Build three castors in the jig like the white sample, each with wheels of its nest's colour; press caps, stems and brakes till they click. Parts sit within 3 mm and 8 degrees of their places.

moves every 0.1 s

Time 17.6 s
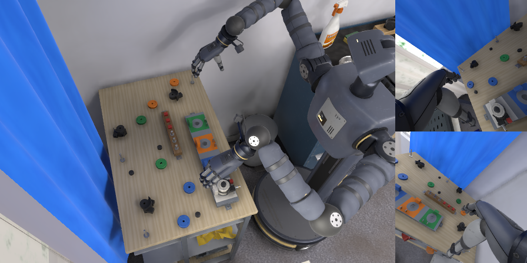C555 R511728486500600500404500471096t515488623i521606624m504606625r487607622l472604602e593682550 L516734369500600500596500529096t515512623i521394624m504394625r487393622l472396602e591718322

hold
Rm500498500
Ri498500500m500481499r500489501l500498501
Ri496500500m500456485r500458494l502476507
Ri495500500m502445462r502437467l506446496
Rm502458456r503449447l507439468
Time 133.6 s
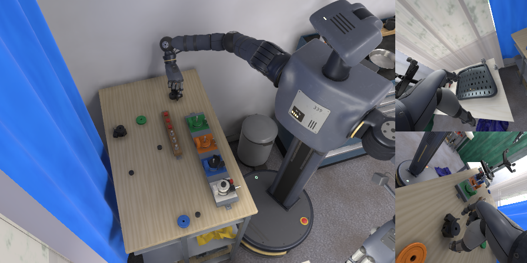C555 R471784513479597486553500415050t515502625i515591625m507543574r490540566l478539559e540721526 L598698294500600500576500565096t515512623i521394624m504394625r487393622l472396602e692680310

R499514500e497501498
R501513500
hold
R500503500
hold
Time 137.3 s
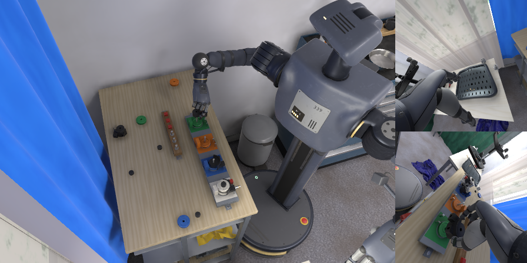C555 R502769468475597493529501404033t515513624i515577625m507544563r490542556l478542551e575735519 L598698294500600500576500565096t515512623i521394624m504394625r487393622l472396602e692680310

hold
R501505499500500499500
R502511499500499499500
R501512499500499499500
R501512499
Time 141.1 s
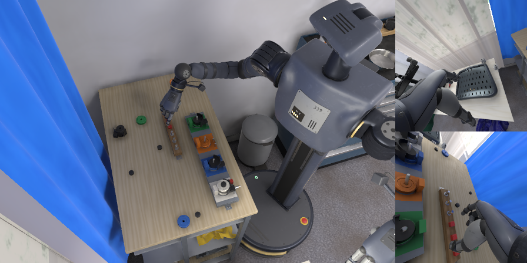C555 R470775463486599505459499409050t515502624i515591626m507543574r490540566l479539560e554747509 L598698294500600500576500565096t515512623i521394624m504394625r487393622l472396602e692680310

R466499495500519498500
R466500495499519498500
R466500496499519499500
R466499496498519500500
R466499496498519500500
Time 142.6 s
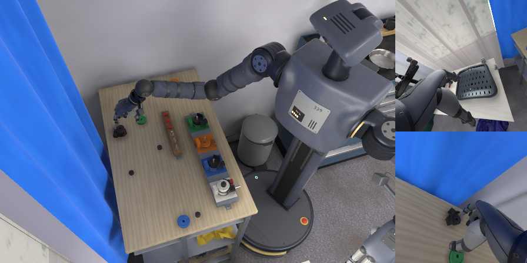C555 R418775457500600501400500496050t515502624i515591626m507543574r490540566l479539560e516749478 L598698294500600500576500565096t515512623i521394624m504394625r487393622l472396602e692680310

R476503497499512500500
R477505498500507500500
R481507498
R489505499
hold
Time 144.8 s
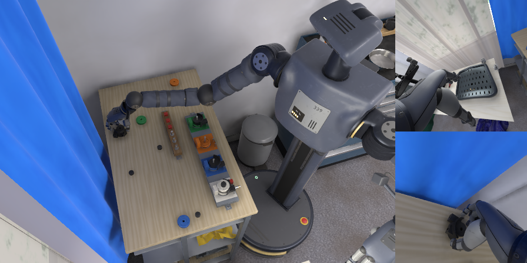C555 R408788456500600499400500508041t515508624i515585626m507543574r490540566l479539560e510747470 L598698294500600500576500565096t515512623i521394624m504394625r487393622l472396602e692680310

Rt500504500i500496500
Rt500504500i500496500
Rt500504500i500496500
Ri500496500
Rt500503500i499495500
Ri500497500
Rt501508499i501492499m500500498r500500498l500500498
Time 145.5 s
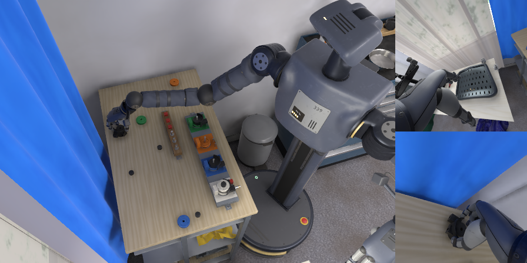C555 R408787456500600499400500508034t515513624i515580626m507543574r490540566l479539560e510747470 L598698294500600500576500565096t515512623i521394624m504394625r487393622l472396602e692680310

Rt501514498i502487498m500500497r500500497l500500497
Ri501487498m500500497l501500497
R501496500501499500500t501516498i501485498m500500497r500500497l501500497
R503488499503497500500m500500497r500500497
R512482497505494500500m500500497l500500498
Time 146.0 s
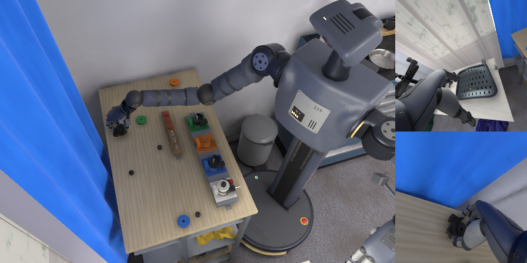C555 R409784455500600502400500505031t515514624i515578625m507544569r491540561l479539555e510746471 L598698294500600500576500565096t515512623i521394624m504394625r487393622l472396602e692680310

R525481495507490501500m500500497r500500497l500500498
R530485494507487501500
R526490495506485502500m500500497r500500497l500501498
R522494496506483502500
R522496497506482502500m500500497r499501498l500501498
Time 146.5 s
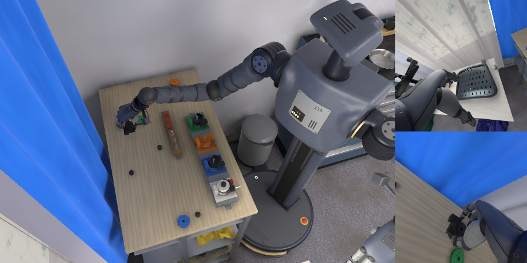C555 R422778453494599514402497479031t515514624i515578625m507544565r491540558l479540552e519750480 L599698294500600500576500565096t515512623i521394624m504394625r487393622l472396602e692680310

R525495496505482502500
R529494495505482503500
R533494494506482503500t500515498m500501499r500502499l500501499e523503521
R535494494506482503500
R535495494505483502500
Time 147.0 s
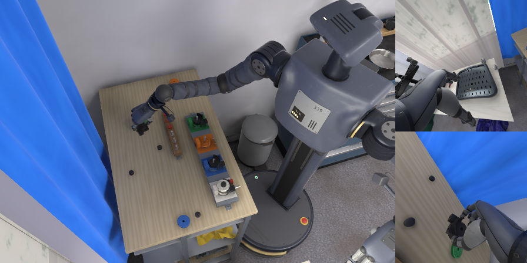C555 R437775451484596521413496450032t515514624i515578625m507544563r490542556l478541551e531751492 L599698294500600500576500565096t515512623i521394624m504394625r487393622l472396602e692680310

R535495495505483502500
R535494495506482502500
R536494494506482502500
R536494494505482502500
R535494495503483500500
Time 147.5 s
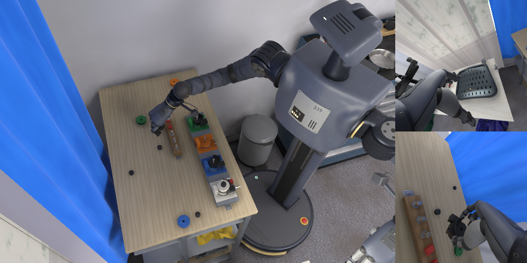C555 R457772447471593523437499422032t514514624i515578625m507545563r490542556l478541551e542748504 L598698294500600500576500565096t515512623i521394624m504394625r487393622l472396602e692680310

R534494496502483498500
R534494496500482495500
R534494496499482494500
R534494495499482493500
R533494495499482493500
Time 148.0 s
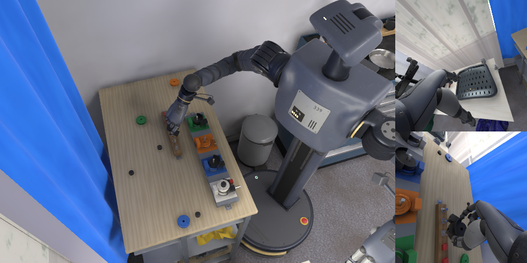C555 R474769445472595514463503407032t514514624i515578625m507545563r490542556l478541551e548740515 L598698294500600500576500565096t515512623i521394624m504394625r487393622l472396602e692680310

R533494496499483493500
R533494496499483493500
R533494496499483493500e504490508
R530495496498482493500e502492506
R527496496498482493500
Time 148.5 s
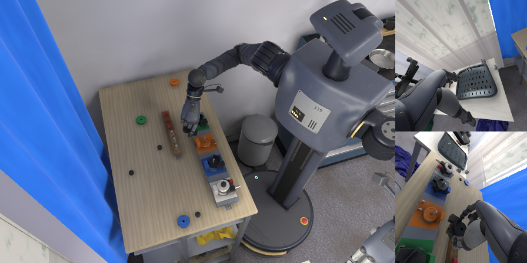C555 R493766442482598503499503400032t514515624i515578625m507545563r490542556l478541551e551733521 L599698294500600500576500565096t515512623i521394624m504394625r487393622l472396602e692680310

R522497497499482493500
R519498498499482493500
R520500497499485493500
R525502496500489493500
R525505496501493493500t502515498l500501500
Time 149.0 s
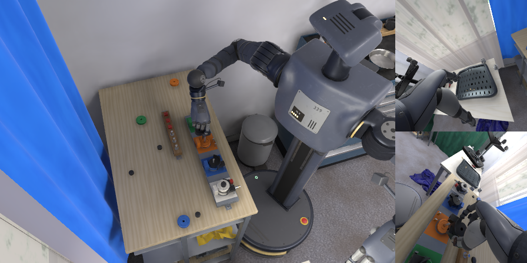C555 R506766440494600499525501403032t514515624i515578625m507545563r490542556l478541551e548729523 L598698294500600500576500565096t515512623i521394624m504394625r487393622l472396602e692680310

R518509497502496493500
R510510498501498495500
R503506499500500497500
hold
R500500500
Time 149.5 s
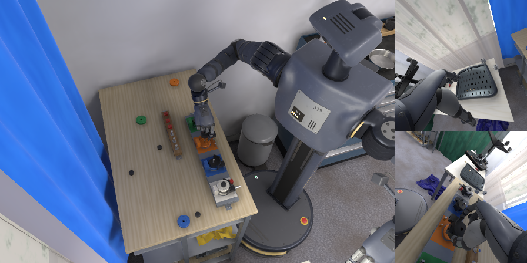C555 R510769439500600500528500404032t515514624i515578625m507545563r490543556l478542551e547729523 L598698294500600500576500565096t515512623i521394624m504394625r487393622l472396602e692680310

hold
hold
R501505499501500500500
R501510498501500499500
R501512498
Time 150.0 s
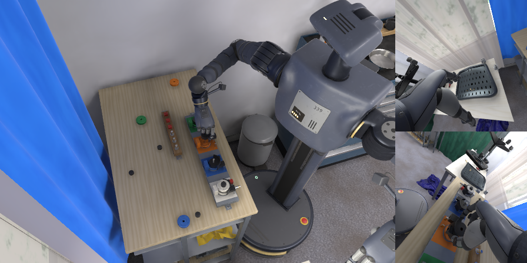C555 R510772438501600501528501404032t515514624i515578625m507545563r490543556l478542551e547730523 L598698294500600500576500565096t515512623i521394624m504394625r487393622l472396602e692680310

R500512499
R500516500
R500521500
R500520500
R500515501
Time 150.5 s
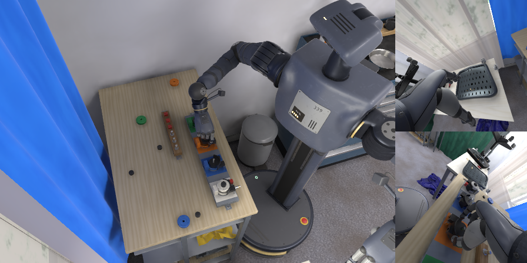C555 R510780438501600501528501404032t515514624i515578625m507545563r490543556l478542551e548732522 L598698294500600500576500565096t515512623i521394624m504394625r487393622l472396602e692680310

R500507500
R500502500
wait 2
Rt500508499i500492499
Rt500499500i500499500
Rt500498500i500502500
Rt500498500i500503500
Rt500497500i500504500
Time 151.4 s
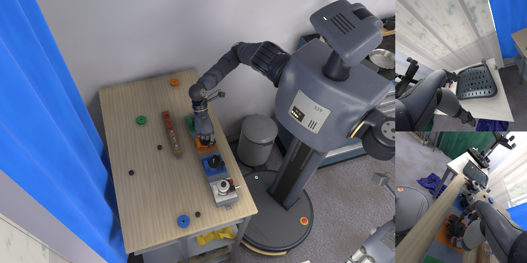C555 R510782438501600501528501404036t515512624i515581625m507545563r490543556l478542551e549732521 L598698294500600500576500565096t515512623i521394624m504394625r487393622l472396602e692680310

Rt500493500i500507500m500499503r500499502l500499501
Rt500493500i500507500m500499506r500499504l501497503
Rm500500507l500498504
Rm500500506r500499506l501498506
Ri500501500m500500505
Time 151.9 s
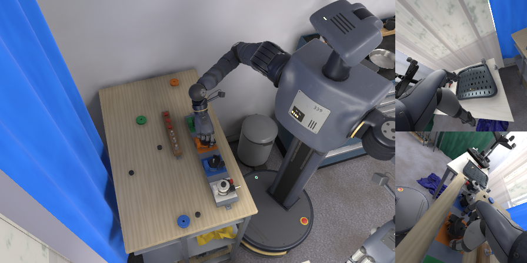C555 R510782438501600501528501404047t515505624i515589625m507544571r490541562l478539556e549732521 L598698294500600500576500565096t515512623i521394624m504394625r487393622l472396602e692680310

R500494499m500500504r500499505l501500504
R499483497500501500500r500500502l500500502
R496478487500502500500r500500502
R492479470500504500500l500500501
R487486457500505500500e463514477
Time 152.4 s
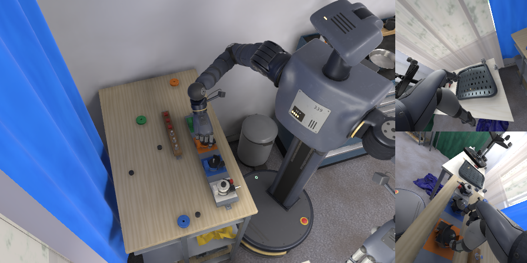C555 R509774432501600501525501403047t515504624i515589625m507544574r490540566l478539559e542732519 L599698294500600500576500565096t515512623i521394624m504394625r487393622l472396602e692680310

R485494450500507500500e463519468
R485501448500507500500e467522462
R485504448499506501500e472524457
R486505449499505501500e477525453
R486505449499505500500e482523450
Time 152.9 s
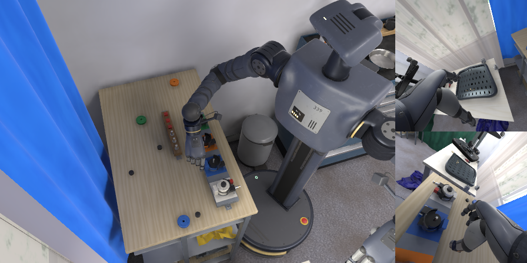C555 R500774403501600501513501401047t515504624i515589625m507544574r490540566l479539560e525744498 L598698294500600500576500565096t515512623i521394624m504394625r487393622l472396602e692680310

R485505448499505500500
R485505448499505501500
R486505448499505501500
R486505449499506500500
R486505449499506500500
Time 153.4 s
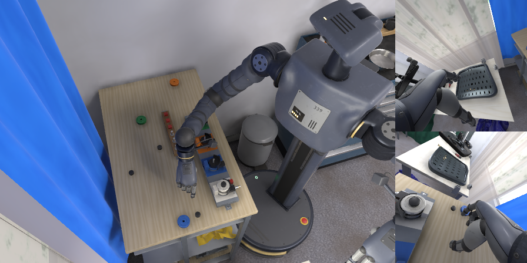C555 R492777377501600501504501400047t515504624i515589625m507544574r490540566l479539560e517751471 L598698294500600500576500565096t515512623i521394624m504394625r487393622l472396602e692680310

R485506449500506501500
R485507450500506501500
R486508452499505501500
R489509461499504501500
R493510474
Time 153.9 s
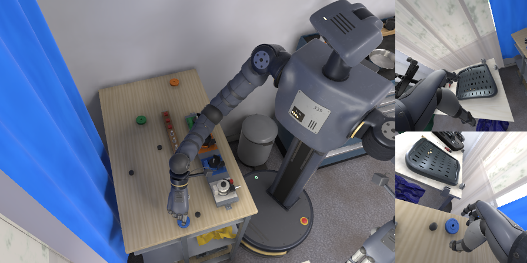C555 R485780352500600501495501400047t515504624i515589625m507544574r490540566l479539560e514750446 L598698294500600500576500565096t515512623i521394624m504394625r487393622l472396602e692680310

R496509486499501500500
hold
hold
hold
hold
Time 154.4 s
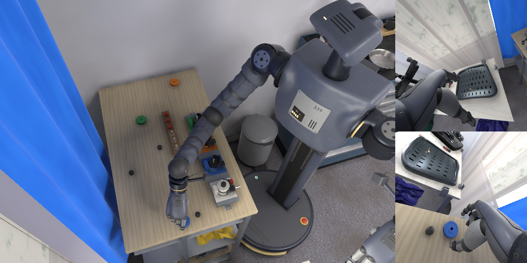C555 R484783348500600500494500400047t515504624i515589625m507544574r490540566l479539560e514750443 L598698294500600500576500565096t515512623i521394624m504394625r487393622l472396602e692680310

R499509500
R499517501
R500520501
R500518501
R500517501
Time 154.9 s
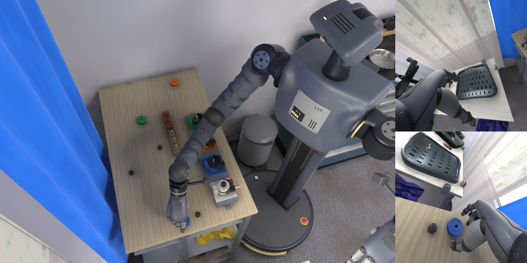C555 R483790349500600500494500400047t515504624i515589625m507544574r490540566l479539560e516751443 L598698294500600500576500565096t515512623i521394624m504394625r487393622l472396602e692680310

R500514500
R500508500
hold
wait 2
Rt500505500i500495500
hold
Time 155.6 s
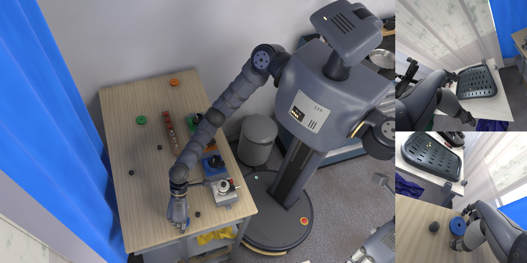C555 R483794349500600500494500400046t515505624i515588625m507544574r490540566l479539560e517752444 L598698294500600500576500565096t515512623i521394624m504394625r487393622l472396602e692680310

R500500500t500505500i500495500
Rt500505500i500495500
Rt500504500i500495500
Rt500504500i500495500
Rt500504500i500495500
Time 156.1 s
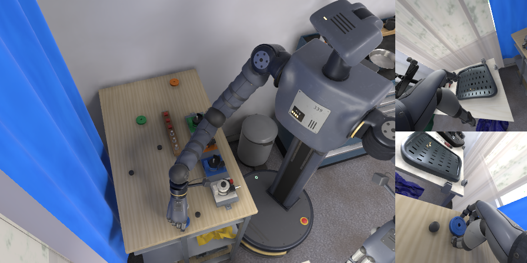C555 R483794349500600500494500400033t515513624i515579625m507544574r490540566l479539560e517752443 L598698294500600500576500565096t515512623i521394624m504394625r487393622l472396602e692680310

Rt500504500i500495500
Rt500504500i500495500
Rt500499500i500499500
Rt500504500i500495500r500500499l500500499
Rt501509499i501491499m500500497r500500497l501500497
Rt501512499i501489498
Rm500500497r500500497l501501497
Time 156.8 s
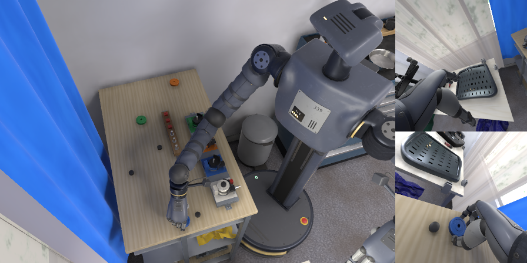C555 R483794349500600500494500400029t515516624i515575626m507544572r490540564l479539557e517752443 L598698294500600500576500565096t515512623i521394624m504394625r487393622l472396602e692680310

R501495502t500513498i501488498m500500497r500500497l501500497
R502486505500499500500m500500497l500500498
R507479514500497500500m500500497r500500497l500500498e500502513
R514477527500495500500t501512498m500500497r500500497l500500498
R520479538500494500500
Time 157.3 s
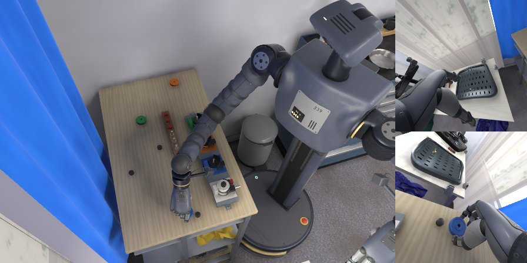C555 R487787354500600500498500400028t515516624i515575625m507544567r490540559l479540554e517753450 L598698294500600500576500565096t515512623i521394624m504394625r487393622l472396602e692680310

R522482544500493500500m500500497r500501497l500501498
R523485545500492500500
R523486545501492499500
R524487545501492499500m500501498r499501499l500501499
R524487545500493499500
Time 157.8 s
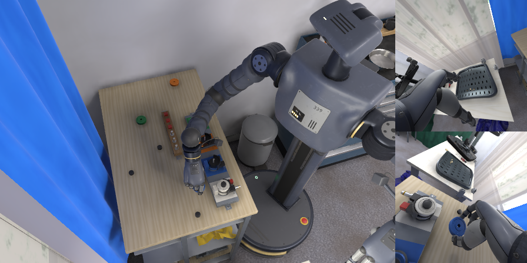C555 R499778378499600500511500401029t515516624i515575625m507544564r490541557l478541552e519752473 L598698294500600500576500565096t515512623i521394624m504394625r487393622l472396602e692680310

R524487545500493500500e509490545
R523487546501492500500r500502499e509487544
R523489544501492499500
R522491542500492499500
R518495535500494499500
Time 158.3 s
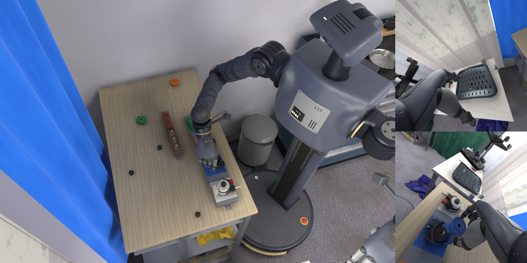C555 R512771403499600499526499403029t515516624i515575625m507545563r490543556l478541551e524744497 L598698294500600500576500565096t515512623i521394624m504394625r487393622l472396602e692680310

R513500525
R507502514501499500500
R503502505
R500501501
hold
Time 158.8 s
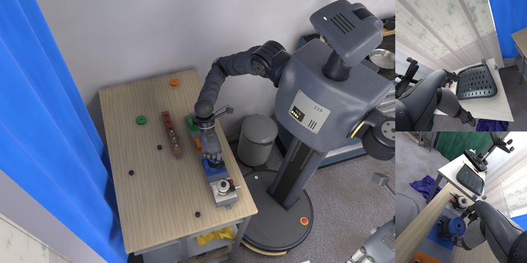C555 R515772409499600500528500404029t515516624i515575625m507545563r490543556l478541551e527740505 L598698294500600500576500565096t515512623i521394624m504394625r487393622l472396602e692680310

hold
hold
R500505500500500499500
R500510499
R500511499500500499500
R500509500
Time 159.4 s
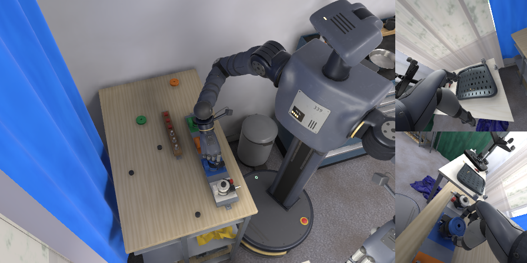C555 R515775409501600500528500404029t515516624i515575625m507545563r490543556l478541551e528741505 L598698294500600500576500565096t515512623i521394624m504394625r487393622l472396602e692680310

R500510500
R500511500e506505499
R500511500e506505499
R500509500e505503500
R500505500
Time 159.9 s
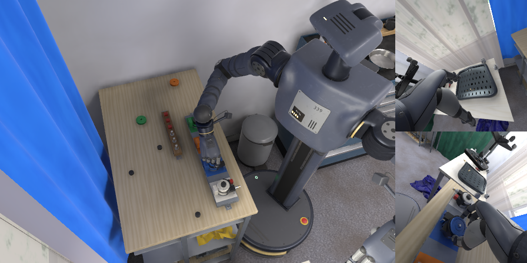C555 R515780409501600500528500404029t515516624i515575625m507545563r490543556l478541551e530742505 L598698294500600500576500565096t515512623i521394624m504394625r487393622l472396602e692680310

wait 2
R501500500
Rt500509499i501490499
Rt500503500i500497500
Rt500499500i500501500
Rt500498500i500502500
Rt500497500i500503500
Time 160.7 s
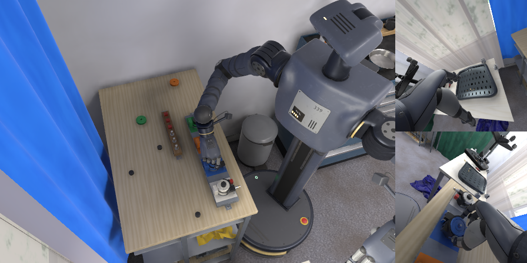C555 R515781408501600500528500404032t515514624i515577626m507545563r490543556l478541551e531743505 L598698294500600500576500565096t515512623i521394624m504394625r487393622l472396602e692680310

Rt500496500i500504500
Rt500491500i500510500m500499505r500498504l500500503
Rt500493500i500508500m500499506r500499503l500499503
Rt500496500m500500506r500498507l501498506
Rm500500506r500499504l500499504
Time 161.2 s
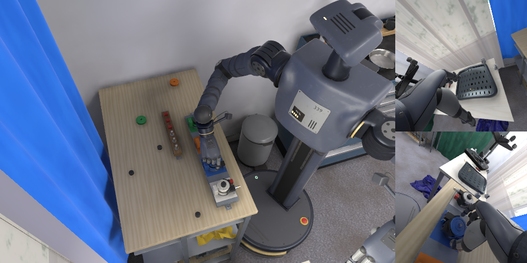C555 R515781408501600500528500404044t515506624i515587626m507544569r490541561l478540556e531743505 L598698294500600500576500565096t515512623i521394624m504394625r487393622l472396602e692680310

R499498501m500500505r500500504l500500503
R496490503500501500500r500500502l500500502
R491483507500503500500m500500502r500500502
R480484515500506500500
R469490524500509500500r500500502l501500501
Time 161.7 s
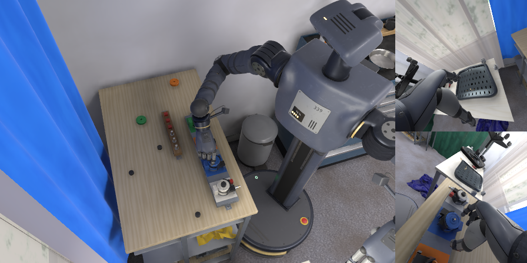C555 R509775413501600500521500402044t515506624i515587626m507544574r490541564l478540558e529739508 L599698294500600500576500565096t515512623i521394624m504394625r487393622l472396602e692680310

R462496530500513500500r500499501e508486519
R459501533500515500500r500499501e512490516
R457503533500514500500e511492512
R456503533501513501500e507493509
R457503533501512501500e504495506
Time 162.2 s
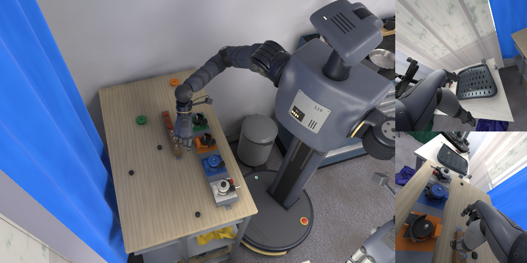C555 R489776429501600500499500400044t515506624i515587626m507544574r490540566l479540559e534733515 L599698294500600500576500565096t515512623i521394624m504394625r487393622l472396602e692680310

R457503534500512500500
R457503534500512500500
R456503534501512501500
R456503533501512501500
R457503533500512500500
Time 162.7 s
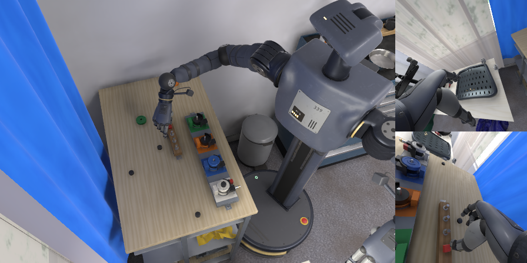C555 R463777449501600500474500403044t515506624i515587626m507544574r490540566l479540559e533731516 L598698294500600500576500565096t515512623i521394624m504394625r487393622l472396602e692680310

R457503533500512500500
R457503533501513501500
R457503534501514501500
R458504533501514501500
R461505530501513501500
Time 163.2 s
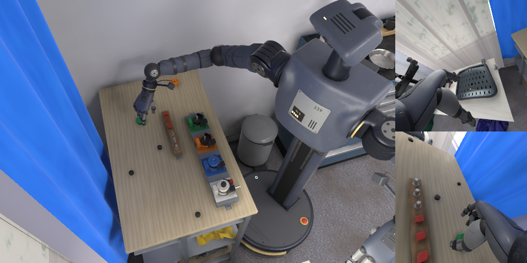C555 R440779467500600500451500413044t515506624i515587626m507544574r490540566l479540559e525730514 L598698294500600500576500565096t515512623i521394624m504394625r487393622l472396602e692680310

R466506526500511500500
R474507520500506500500
R483508513
R492506506
R498502502501500501500
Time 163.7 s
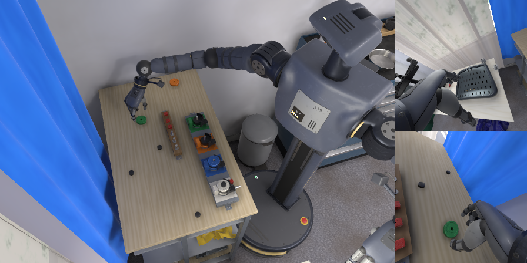C555 R430783475501600500445500416044t515506624i515587626m507544574r490540566l479540559e518729509 L598698294500600500576500565096t515512623i521394624m504394625r487393622l472396602e692680310

hold
hold
R500509500
R499518501
R498520501
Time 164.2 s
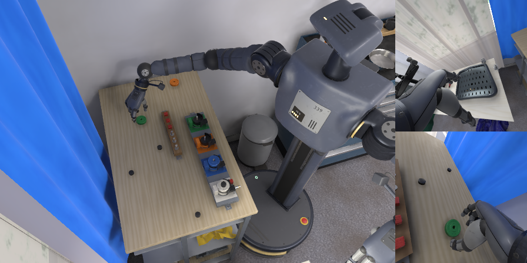C555 R430787475500600500445500417044t515506624i515587626m507544574r490540566l479540559e518730508 L598698294500600500576500565096t515512623i521394624m504394625r487393622l472396602e692680310

R499518501500501500500
R500516500
R501514500500500500500
R500508500
hold
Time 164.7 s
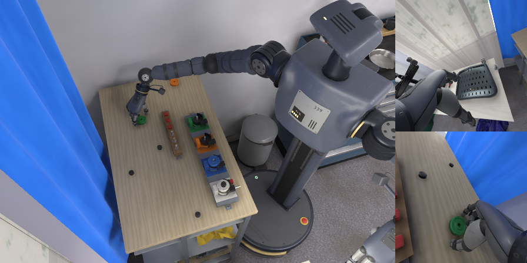C555 R430794475500600500444500417044t515506624i515587626m507544574r490540566l479540559e518733505 L598698294500600500576500565096t515512623i521394624m504394625r487393622l472396602e692680310

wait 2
Rt500505500i500497500
hold
Ri500496500
Rt500504500i500496500
Rt500504500i500496500
Ri500496500
Rt500503500i500495500
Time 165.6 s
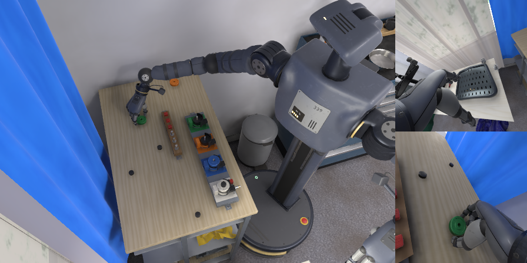C555 R430794475500600500444500417033t515514624i515580626m507544574r490540566l479540559e518733505 L598698294500600500576500565096t515512623i521394624m504394625r487393622l472396602e692680310

Rt500503500i500495500
Rt500504500i500494500
Rt500499500i500499500
Rt501504500i501495499
Rt501508499i501491498m500500497r500500498l500500498
Rt501513498i501488498r500500497
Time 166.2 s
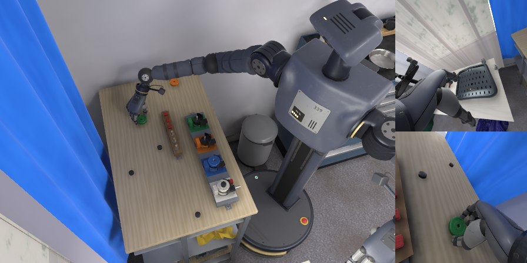C555 R430794475500600500444500417030t515515624i515576625m507544574r490540566l479540559e518733505 L598698294500600500576500565096t515512623i521394624m504394625r487393622l472396602e692680310

Rm500500497l501500497
R502495500500499500500t501513498i502489498m500500497r500500497
R505485499500497500500i502488498m500500497r500500497l501500498
R514479499500495500500m500500497l500500498
R525479497500491500500m500500497r500500497l500500498
